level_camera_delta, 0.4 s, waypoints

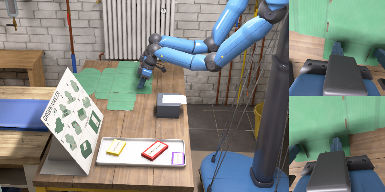R -13 983 1929, -33 94 2, 5 0 100, 0. L -20 983 1780, -32 95 2, 5 0 100, 0. Base. Camera 1008, 0 51 86, 100 0 0

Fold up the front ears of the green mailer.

R553510497500500498501 L553509496500500498500 B500501500
